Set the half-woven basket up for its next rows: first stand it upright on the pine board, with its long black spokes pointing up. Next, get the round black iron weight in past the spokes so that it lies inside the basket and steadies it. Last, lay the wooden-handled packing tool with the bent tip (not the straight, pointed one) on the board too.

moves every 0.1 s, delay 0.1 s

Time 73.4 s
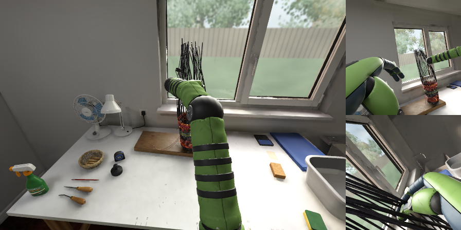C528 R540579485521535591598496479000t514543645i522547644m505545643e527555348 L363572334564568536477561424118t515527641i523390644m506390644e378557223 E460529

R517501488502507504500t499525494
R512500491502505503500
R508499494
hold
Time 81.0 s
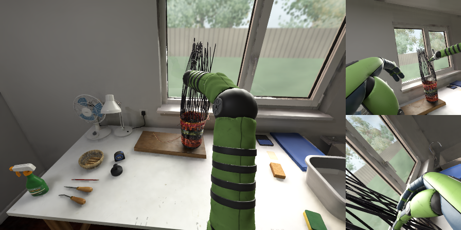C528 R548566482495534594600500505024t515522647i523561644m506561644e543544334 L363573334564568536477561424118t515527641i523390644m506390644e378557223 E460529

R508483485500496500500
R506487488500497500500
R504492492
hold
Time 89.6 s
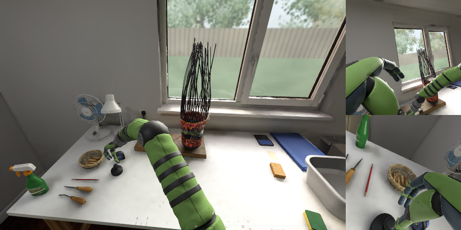C528 R409686428496600503409495542050t515508646i524574644m506573644e487582356 L363572334564568536477561424118t515527641i523390644m506390644e378557223 E460529

R502532499
R502526498
R501520499
R502515499
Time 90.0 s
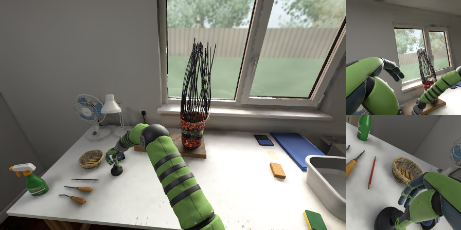C528 R409696428496600503409495542050t515508646i524574644m506573644e488588360 L363572334564568536477561424118t515527641i523390644m506390644e378557223 E460529

R501513499
R501513499
R502512499
R501508499
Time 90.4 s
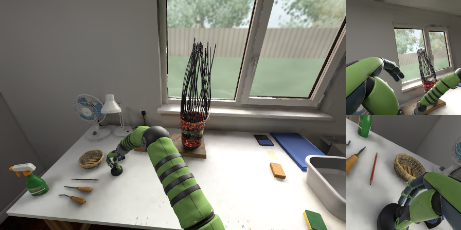C528 R409701428496600503409495542051t515508646i524574644m506573644e488591361 L363572334564568536477561424118t515527641i523390644m506390644e378557223 E460529

hold
hold
hold
Rt500499500i500495500m500495500
hold
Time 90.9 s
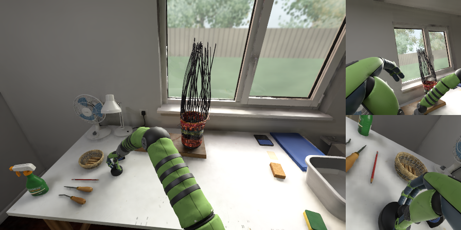C528 R409702428496600503409495542050t515507646i524573644m506572644e488592362 L363572334564568536477561424118t515527641i523390644m506390644e378557223 E460529

Ri500495500m500495500
Ri500495500m500495500
Rt500499500i500495500m500495500
Ri500495500m500495500
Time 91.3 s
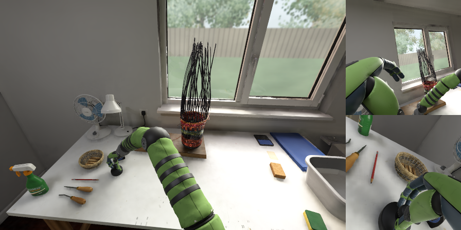C528 R409702428496600503409495542045t514506646i524565644m506566644e488592362 L363572334564568536477561424118t515527641i523390644m506390644e378557223 E460529

Ri500495500m500495500
Ri500495500m500495500
Rt501499500i500495500m500495500
Ri499494500m500495500
Ri499494500m500494500
Ri499494500m500494500
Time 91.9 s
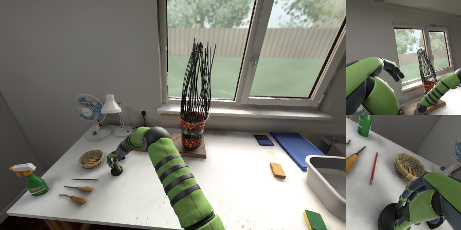C528 R408701428495600503409495542040t515504646i524559645m506559644e488591362 L363572334564568536477561424118t515527641i523390644m506390644e378557223 E460529

Ri500493499m500494499
Ri500493499m500494499
Ri500493499m500494500
Ri499493499m500495500
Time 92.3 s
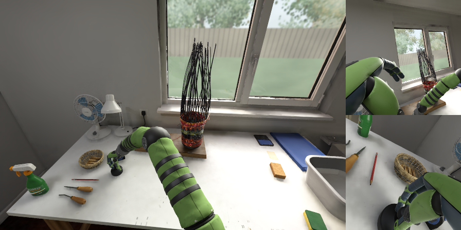C528 R408701428495600503409494542034t515504646i525554645m506553644e488591362 L363572334564568536477561424118t515527641i523390644m506390644e378557223 E460529

Ri499492499m500495500
Ri499493499m500494499
Rt500506501i498495498m500497498
Rt500521502i497491495m499492495
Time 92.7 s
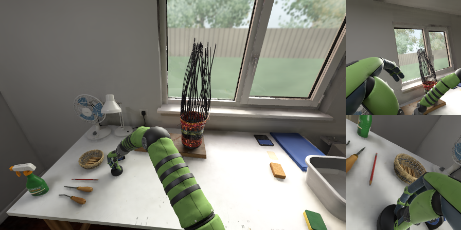C528 R408701429495600503409494542031t515504646i525550645m506550644e488591362 L363572334564568536477561424118t515527641i523390644m506390644e378557223 E460529

Rt501535502i495485492m499487492
Rt501537501i496483492m499485491
Rt501536500i495482492m499481490
Rt501533499
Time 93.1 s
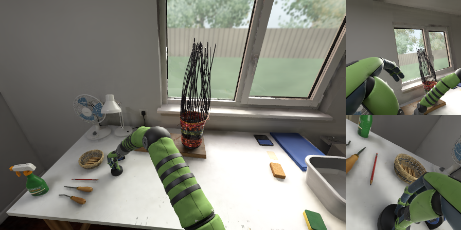C528 R408701428495600503409494541022t514512648i524547643m505551644e489591362 L363572334564568536477561424118t515527641i523390644m506390644e378557224 E460529

Ri495484492m500480489
Rt504531499
hold
hold
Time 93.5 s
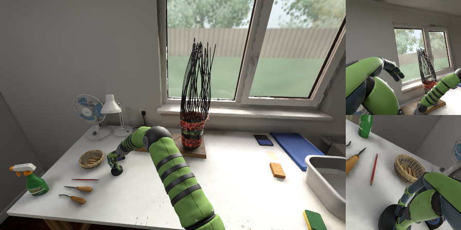C528 R408701428494600503409493541020t514513648i523547643m502549643e489591363 L363572334564568536477561424118t515527641i523390644m506390644e378557224 E460529

R503500500
R503496500
R503491501e491495492
R503487500
R503483500t502528499i496482491
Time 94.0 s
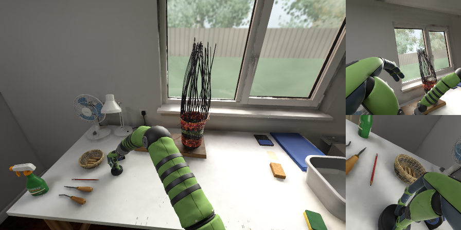C528 R409699428495600503409495541017t514517648i523548644m502550644e488590361 L363572334564568536477561424118t515527641i523390644m506390644e378557223 E460529

R502481499
R501479499t501529498i493477490m503479489
R502479499t501526498i493484494m503481491
R503473498
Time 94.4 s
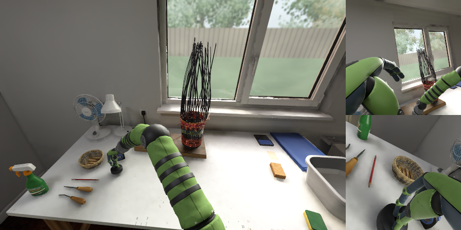C528 R410694428496600503409495541009t515526648i527546645m504553648e488586359 L363572334564568536477561424118t515527641i523390644m506390644e378557223 E460529

R505469498t501525497i491481491m500472485
R508465498t503527497i492483492m495467483
R509465498t503527496i496491495m495480488
R508472497t504528496i496494495m498490492
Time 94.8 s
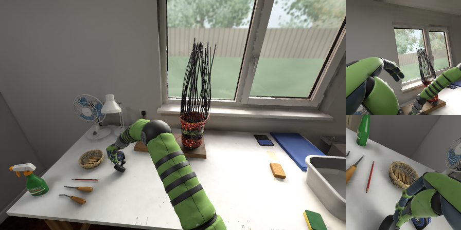C528 R411684428496600503409495542000t513530648i524536641m507539643e490579356 L363572334564568536477561424118t515527641i523390644m506390644e378557223 E460529

R508475497t504529496
R505483497t504530495i496492494m498488491
hold
Rm499487491
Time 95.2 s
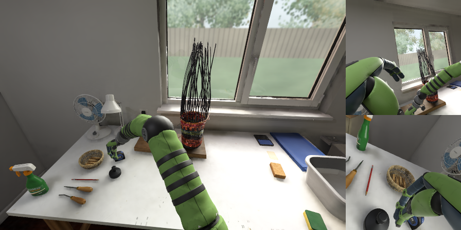C528 R413677427496600503409495542000t513537647i524538641m504541642e491575354 L363572334564568536477561424118t515527641i523390644m506390644e378557223 E460529

Ri495493496
Rt500478501i500508504m502510506
R501499499t500475501i501509504m501513508
Rt500477501i502507503
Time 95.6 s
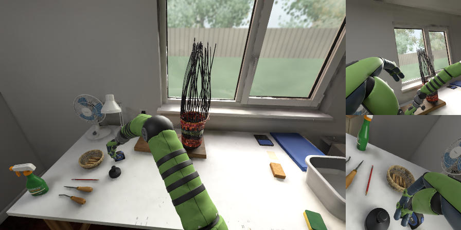C528 R413677427496600503409495542000t514547645i523540642m505533637e491575353 L363572334564568536477561424118t515527641i523390644m506390644e378557223 E460529

Rt499478501
Ri503505503m500512507
Rt498479500m500511507
hold
Rt497480500i503504502m499511507
hold
Rt496481500
Ri503504502
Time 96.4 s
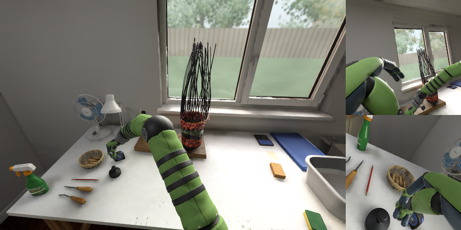C528 R413677427496600503409495542000t515543645i526540643m505533637e491575353 L363572334564568536477561424118t515527641i523390644m506390644e378557223 E460529

hold
Ri503504502
Rt495483499i503504502
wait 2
Rt495489499i499501500
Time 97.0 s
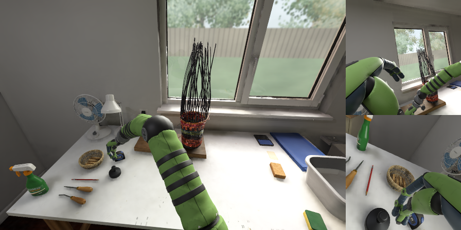C528 R413677427496600503409495542000t515537645i528545645m505536639e491575353 L363572334564568536477561424118t515527641i523390644m506390644e378557223 E460529

hold
Ri498500499
Ri498500499m499508505
hold
Rt496489499i499499500
Ri499498500m499508505
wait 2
Ri499499499m498508505
hold
Rt497489499
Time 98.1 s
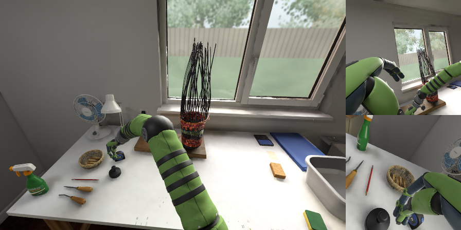C528 R413677427496600503409495542000t514537645i525544644m504536640e491575353 L363572334564568536477561424118t515527641i523390644m506390644e378557223 E460529

Rt497490499i499498499
Rt498493499i499498499m499504502
hold
R500501498t500490500i500507501m501507500
R499504497t500479499i502521502m501521501
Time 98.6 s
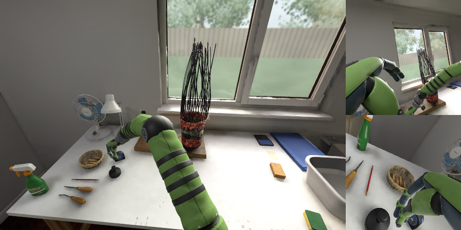C528 R413677427496600503409495542000t513533646i524543644m502544644e491575353 L363572334564568536477561424118t515527641i523390644m506390644e378557223 E460529

R498506497t500473499i501529501m500528500
R499507497t501478498i499523499m501520499
R499507497i498515498m502515499
R499507496t501493499i499507499m503508500
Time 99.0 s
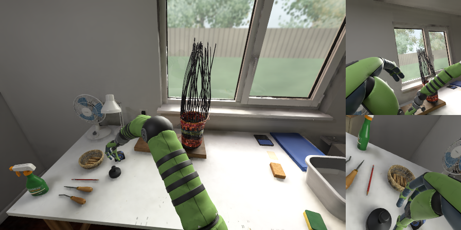C528 R412679426496600503409495542048t514509646i525572644m503571644e491576354 L363572334564568536477561424118t515527641i523390644m506390644e378557223 E460529

R498507496m502505500
R498507496
R498507496m501500500
R498507497
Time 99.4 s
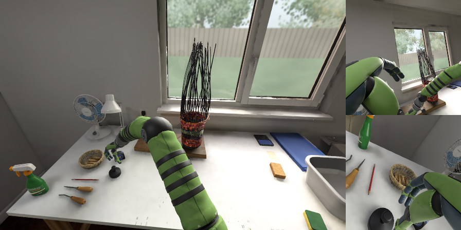C528 R411682425496600503409495542057t514505646i524577644m506578644e490577354 L363572334564568536477561424118t515527641i523390644m506390644e378557223 E460529

R498506497
R498506497
R498506497
R499507496
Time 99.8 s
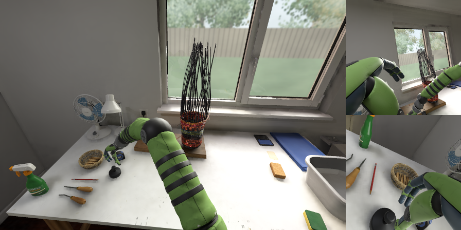C528 R410684425496600503409495542057t514505646i524577644m507577644e490578355 L363572334564568536477561424118t515527641i523390644m506390644e378557223 E460529

R499507496
R499508496
R499509497
R499510498
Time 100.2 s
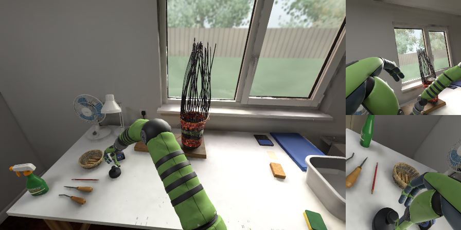C528 R409687423496600503409495542057t514505646i524577644m507577644e489580356 L363572334564568536477561424118t515527641i523390644m506390644e378557223 E460529

R500512499
R500514499
R501516499
R500516499
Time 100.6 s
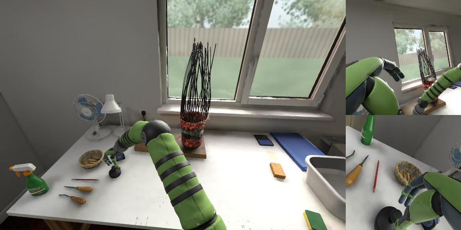C528 R409692423496600503409495542057t514505646i524577644m507577644e489582357 L363572334564568536477561424118t515527641i523390644m506390644e378557223 E460529

R501516500
R501516500
R501516499
R501515499
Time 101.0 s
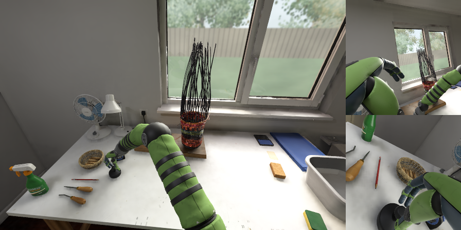C528 R409698423496600503409495541057t514505646i524577644m507577644e489586360 L363572334564568536477561424118t515527641i523390644m506390644e378557223 E460529

R501510499
hold
hold
hold
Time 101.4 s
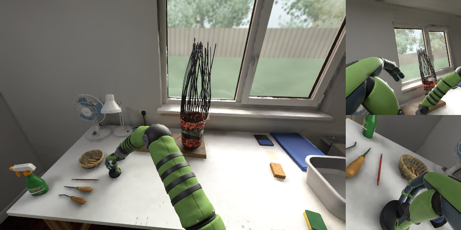C528 R409701423496600503409495542057t514505646i524577644m507577644e489588361 L363572334564568536477561424118t515527641i523390644m506390644e378557223 E460529

Rt501503500i500497500m500497499
Rt500505501i500495501m500495500
Rt500505501i500495500m500495500
Rt500505500i500495500m500495500
Rt500504500i500494500m500495500
